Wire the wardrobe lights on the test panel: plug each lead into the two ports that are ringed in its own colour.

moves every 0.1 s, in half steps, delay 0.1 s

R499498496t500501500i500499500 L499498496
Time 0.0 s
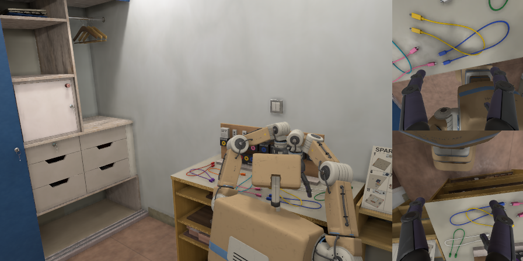C513 R609651571500600500435500576126t500426646i500574647e629613516 L604652616500600500565500424126t500575646i500426647e551610614

R499496496t500512500i500488500
R501492497
R501492497t500511499i500489499
Rt500507499i500490499
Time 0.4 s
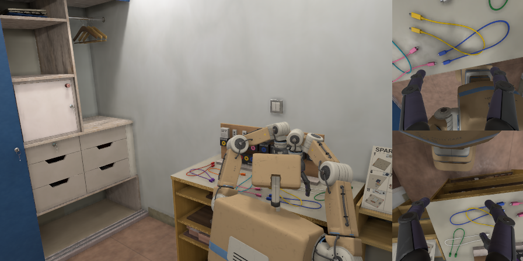C513 R609650571500600500435500576105t500439646i500560647e629613516 L604652616500600500565500424126t500575646i500426647e551610614

Rt500506500i500489500
Rt500505500i500488500
Rt500506500i500488500
Rt500507500i500488500
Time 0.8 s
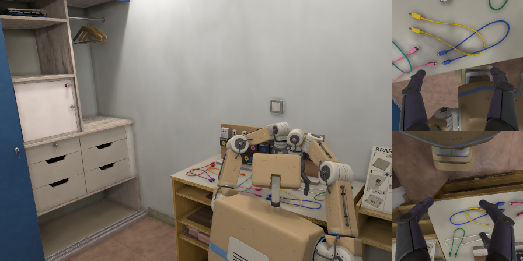C513 R609650571500600500435500576087t500445646i500548647e629613516 L604652616500600500565500424126t500575646i500426647e551610614

R500496496t500508500i500488500
R500496494t500508500i500488500
R500496494t500508500i500488500
Rt500508500i500488500
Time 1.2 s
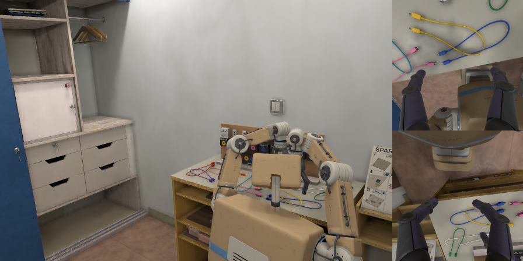C513 R609650571500600500435500576060t500456646i500533647e629613516 L604652616500600500565500424126t500575646i500426647e551610614

Rt500508500i500488500
Rt500511500i500489500
Rt500512500i500495500 L501496497
R499494496t500512500i500496500 L499492498
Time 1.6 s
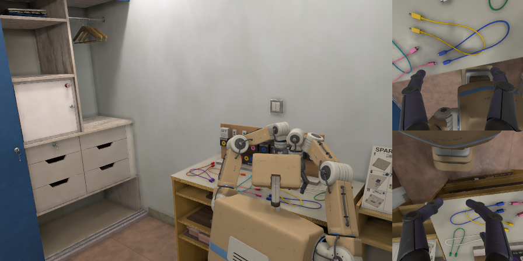C513 R609650571500600500435500576039t500467646i500522647e629613516 L604652616500600500565500424126t500575646i500426647e551610614

R499486496t500512500e501492502 L499486496e503492501
R499480496t500503499i500492498e498482501 L499480496e504482499
R499474496t500510496i500480493e498476501 L498472494e504476499
R499468496t500504499i500494498e499474503 L500468496e504474500
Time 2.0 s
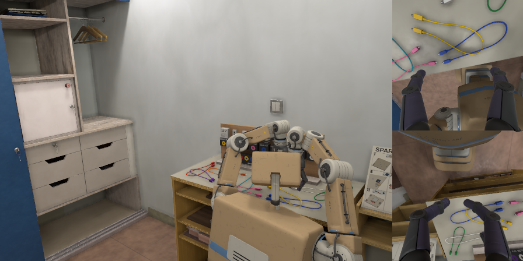C513 R609646571500600500435500576021t500477645i500514645e628609516 L604648616500600500565500424126t500575646i500426647e550607613

R500460496502500499500t500511498i500489496e499468503 L500460496e504468500
R500454496t500497502i500508503e497464503 L498452494501500497500e501462497
R499452496t500497502i500511504e497466503 L494444491e496458495
R499446496i500512504e496466506 L492434490503500497500e491456493
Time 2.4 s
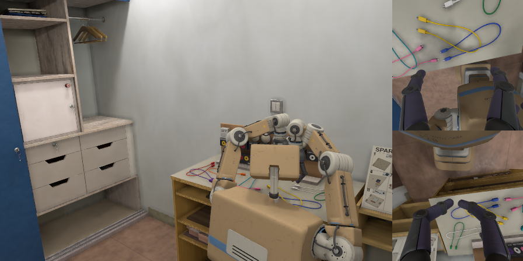C513 R609637571500600500435500576016t500481645i500513645e627602515 L604638615501600500565499424126t500575646i500426647e549598612

R499450498e497464503 L492436490503500497500e491454493
R499456498e497464503 L492442490503500497500e493456492
R501458497e497466503 L492448490503500497500e495458493
R500456496e497464503 L492446490e493456494
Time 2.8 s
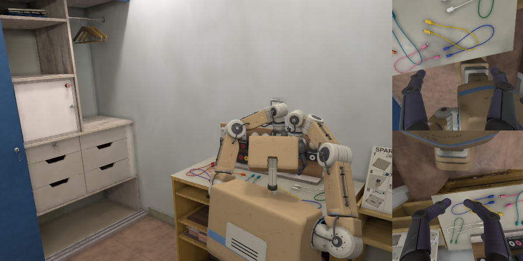C513 R609627571500600500435500576024t500479646i500520647e626593515 L602625614504600502565499424126t500575646i500426647e546588610

R499456496e497464503 L492446490503500497500e495456493
R499458496e496462501 L493448492e495456493
R500460496e498462501 L493450492502500499500e496458495
R500458496e497460499 L494448491502500499500e496456495
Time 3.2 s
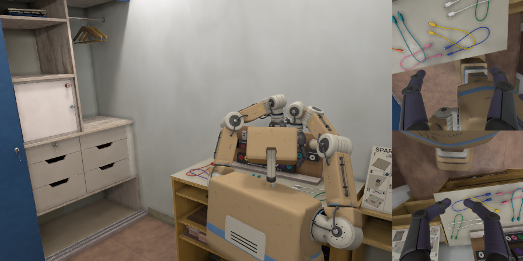C513 R609618571500600500435500576024t500479646i500520647e626585515 L601614613505600504565500424126t500575646i500426647e544578608

R501456497e496460500 L494446490503500497500e496458495
R501456497e496460500 L494448490e496458495
R499456496e496460500 L493450492e496458495
R498458494e496460500 L495452493502500499500e497458497
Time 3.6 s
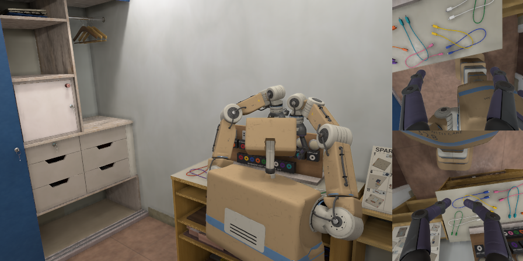C513 R609609571500600500435500576024t500479646i500520647e625575514 L599604612506600505565500424126t500575646i500426647e543568607

R498454494e496460500 L494446491503500497500e496458495
R497450493501500497500e496460500 L494446491e496458495
R497452493e496460500 L494450491e497458497
R495454493502500499500e497458497 L495452493502500499500e499458496
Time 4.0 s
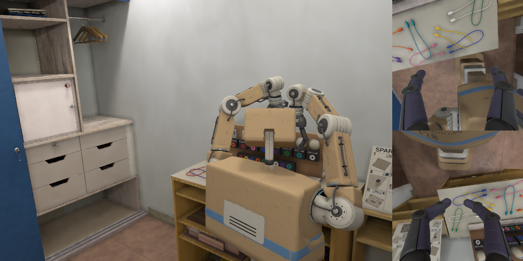C513 R608600570501600501435500576024t500479646i500520647e623566513 L598593611508599506565500424126t500575646i500426647e541559605

R495454493502500499500e497458497 L495452493e497458497
R497454493e496460500 L495454493501500497500e497460499
R495450493501500497500e496460500 L495450493501500497500e497458497
R495452493e496458500 L495450493e499458496
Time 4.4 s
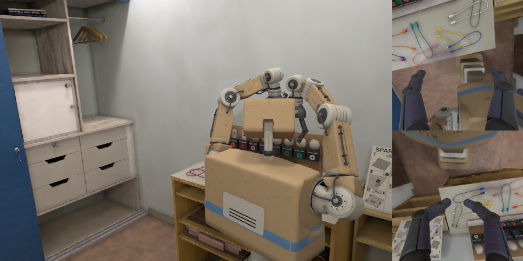C513 R607589570502600502435500576024t500479646i500520647e622557512 L597582610509599507565499424126t500575646i500426647e540549604

R497456493502500499500e497458499 L495452493502500499500e499458498
R497452493502500499500e499456498 L495450493e499458498
R497450493502500499500e497458499 L497450493502500499500e499458498
R495454493502500499500e497460499 L497452493501500497500e499458498
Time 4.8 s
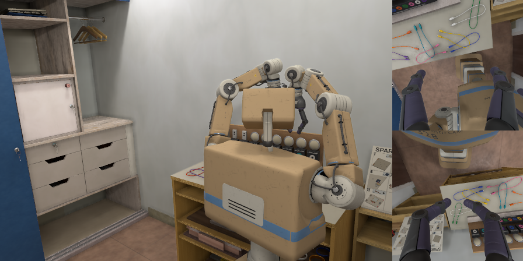C513 R606579569503600503435500576024t500479646i500520647e621547511 L597572609510599508565500424126t500575646i500426647e539540603

R498454494e498460501 L495452493e499458498
R498454494501500497500e498460501 L495452493502500499500e499458498
R498452494e496458501 L498450494e502458499
R497452493e497458499 L498450494502500499500e502458499
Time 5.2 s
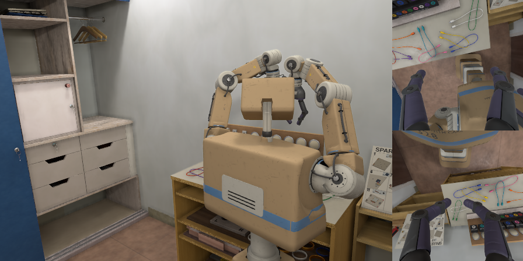C513 R606569569504600503435500576024t500479646i500520647e620538511 L596562609511599509565500424126t500575646i500426647e538531602

R497456493502500499500e500460500 L498454494e500460500
R498456494e500460500 L497456493e500460500
R498456494e498462501 L497456493e500460500
R498454494e498462501 L498454494e500460500
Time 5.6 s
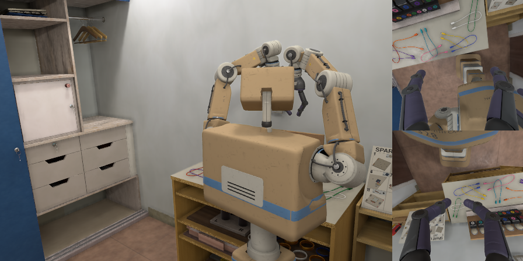C513 R606561568504600504435500576024t500479646i500520647e620529510 L596554608511599509565500424126t500575646i500426647e537522602

R498456494e499460503 L498454494501500497500e500460500
R498458494e500460500 L498456494e501460502
R498460494e500460500 L499460496e503460501
R500466494502500499500e500460500 L499468496e504460500
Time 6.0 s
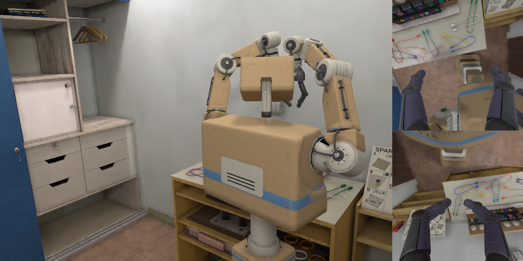C513 R605552568504600504435500576024t500479646i500520647e619520510 L595544608512599509565499424126t500575646i500426647e537513601

R500474496e500466500 L499474496e504468500
R500482496e501480502 L499480496e503480501
R499488496e499494503 L499486496
Re500500504
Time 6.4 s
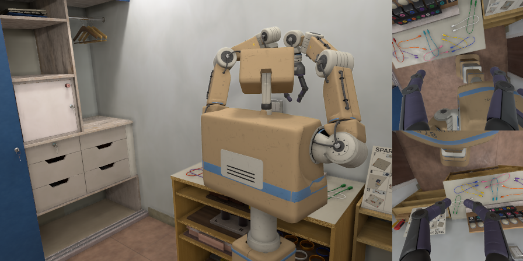C513 R605549568505600504435500576024t500479646i500520647e619514509 L595541608512599509565499424126t500575646i500426647e537507601

hold
hold
hold
B500502502
B501508509
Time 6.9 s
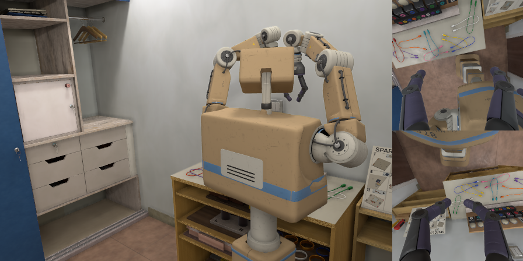C513 R605549568505600504435500576024t500479646i500520647e619514509 L595541608512599510565499424126t500575646i500426647e536507601

B501518521
B502530533
B502540544
B502548554
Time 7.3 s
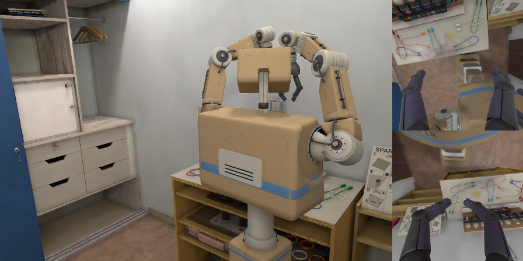C513 R596549577504600505430499571024t500479646i500520647e612514524 L583541617511599511570500429126t500575646i500426647e521507608

B502554561
B502561569
B502565572
B502566573
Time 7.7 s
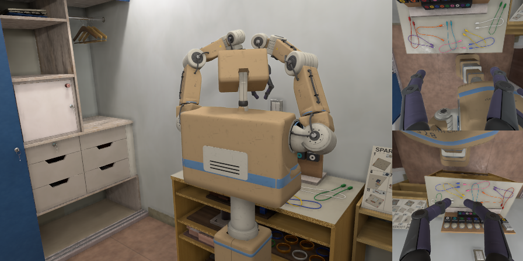C513 R564549604503600506416499554024t500479646i500520647e593514552 L543541640509599513584500446126t500575646i500426647e488507617

B501562570
B501559567
L506496489 B502555561
B502548554
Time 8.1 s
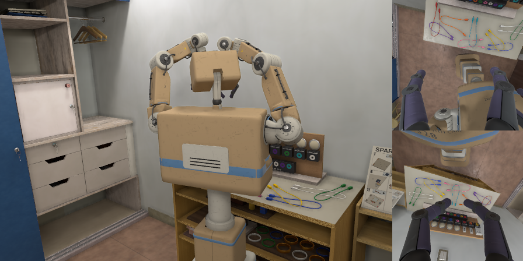C513 R532548620502600506408500539024t500479646i500520647e569514576 L505541652507599514592499461126t500575646i500426647e453507619

B502538543
B501528532
B501518520
B501508509
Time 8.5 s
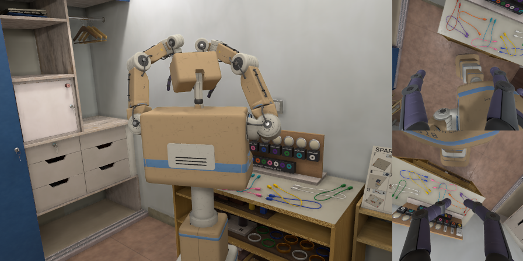C513 R511549628502600506404500527024t500479646i500520647e556514586 L480541656505599514596499473126t500575646i500426647e436507617

B505506509
B511513519
B518523532
B524532545
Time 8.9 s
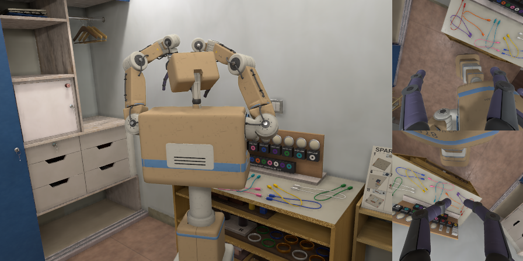C513 R507548631500600507403499523024t500479646i500520647e549514596 L475541657504599515597500477126t500575646i500426647e428507619

B530540556
B534546564
B537551571
B537553573
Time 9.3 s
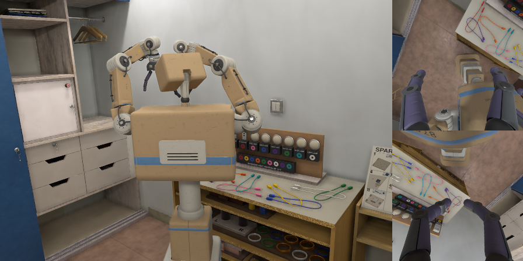C513 R478549648500600506400500506024t500479646i500520647e527514621 L442541669502599515600499494126t500575646i500426647e404507622

B539555576
B538553574
B535548568
B532545562
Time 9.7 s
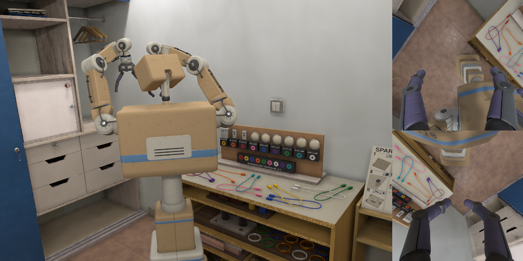C513 R441549661499600506401500484024t500479646i500520647e496514645 L402541674498599515599499516126t500575646i500426647e375507619

B528538552
B522529541
R512498497 B516521530
B508511516
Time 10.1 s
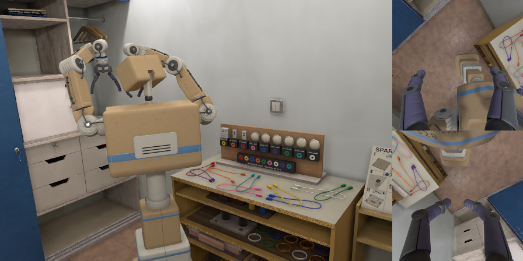C513 R416548665498600506405500470024t500479646i500520647e476513656 L375541671496599515595499530126t500575646i500426647e359507614

hold
hold
hold
hold
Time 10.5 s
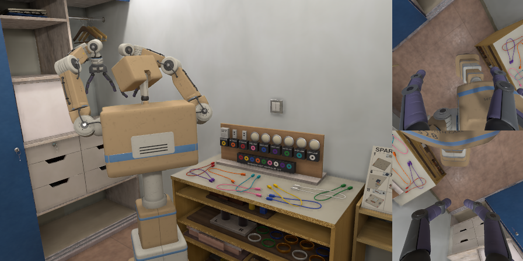C513 R414548665497600506405499468024t500479646i500520647e474514656 L373541670495599515595500532126t500575646i500426647e357507614

hold
hold
hold
hold
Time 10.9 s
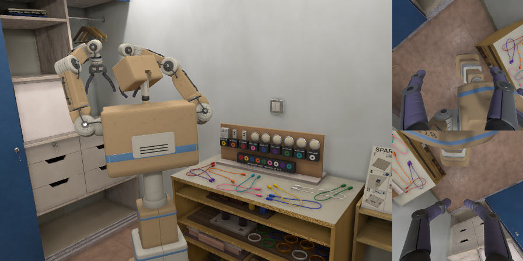C513 R413549665498600506405500468024t500479646i500520647e473514656 L372541671496599515595499532126t500575646i500426647e357507614

R506498498 L506498498
R504498499498500501500
R505496502494502502500
R510492504488506503500
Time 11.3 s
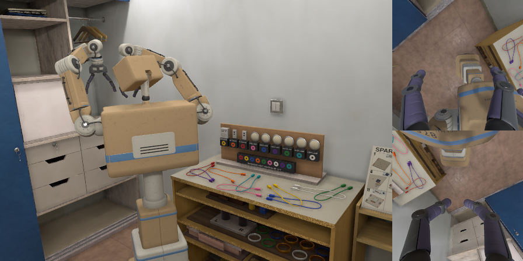C513 R413549665497600505405499468024t500479646i500520647e474514657 L372541671496599515595499532126t500575646i500426647e357507614

R516490509483508505500 L504496499
R522488513476510505500
R526486518472514505500
R530482522466516507500
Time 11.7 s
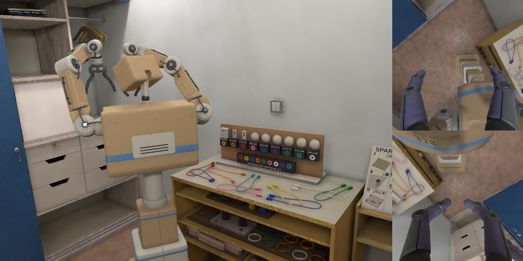C513 R416547667494599490403492475024t500479646i500520647e478515665 L372541671496599515595499532126t500575646i500426647e357507614

R537482528460518507500
R544482536455520507500e553520569
R552482544451524507500
R559484552447526506500
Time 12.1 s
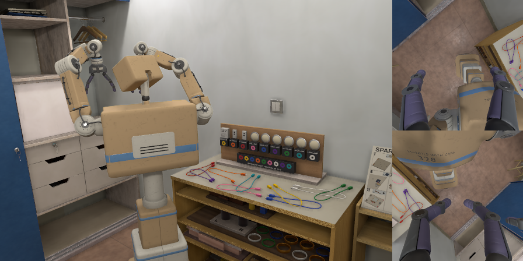C513 R424543674486591462402482494024t500479646i500520647e490519680 L372541671496599515595499532126t500575646i500426647e357507614

R569488559444526505500
R579492568439528505500e586566576
R587500569439528505500e592572564
R598508573436530502500e598584556
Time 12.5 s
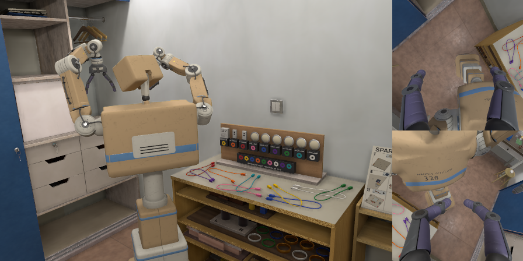C513 R438540687471567432404482522024t500479646i500520647e509532696 L372541671496599515595499532126t500575646i500426647e357507614

R609516573435532500500e601594544
R619526571435532500500e606600529
R631536569435534498500e614604511
R636542556436532495500e611598488
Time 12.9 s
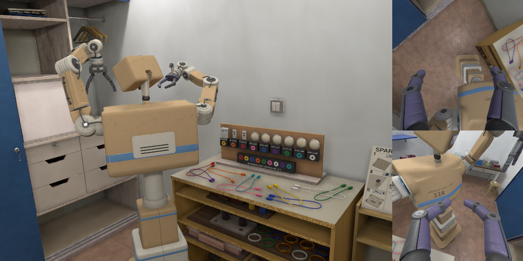C513 R461544703452529417413499550024t500479646i500520647e533553702 L372541671496599515595499532126t500575646i500426647e357507614

R644548544435534494500e614596468
R644550527439534492500e609580450
R644548511441534487500e604562431
R642542495444534484500
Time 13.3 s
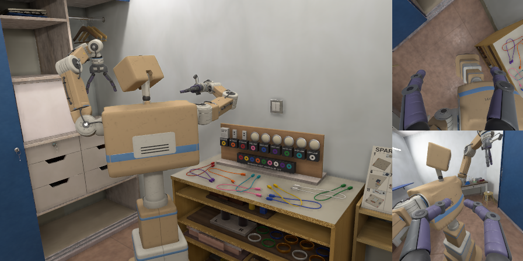C513 R492554713432494427430531564024t500479646i500520647e559571690 L373541671496599515595500532126t500575646i500426647e357507614

R634536479444536479500
R626536471438538473500
R613540477426542465500
R613562492401552451500e550472388
